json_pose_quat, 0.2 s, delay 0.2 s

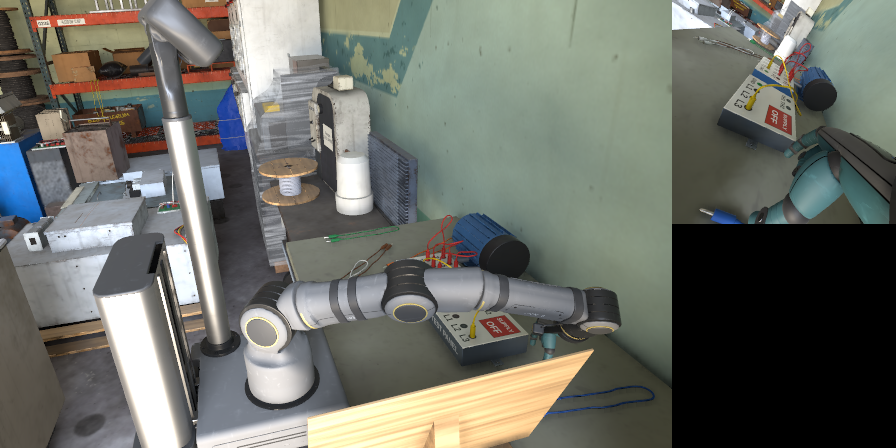R 575 -84 109, -17 7 -98, 35 94 0, 48, tips 13 -2 104, 12 81 104, 6 36 62. Base. Camera 35 -742 764, 19 89 -41, 97 -23 -6
{"arm": {"position": [0.575, -0.084, 0.109], "rotation": [0.088, -0.178, -0.980, -0.018], "gripper": 0.048, "thumb": [0.013, -0.002, 0.104], "index": [0.012, 0.081, 0.104], "middle": [0.006, 0.036, 0.062]}, "base": [0.000, 0.000, 0.000]}

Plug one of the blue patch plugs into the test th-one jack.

{"arm": {"position": [0.574, -0.086, 0.047], "rotation": [0.087, -0.177, -0.980, -0.017], "index": [0.013, 0.081, 0.105], "middle": [0.006, 0.037, 0.061]}}
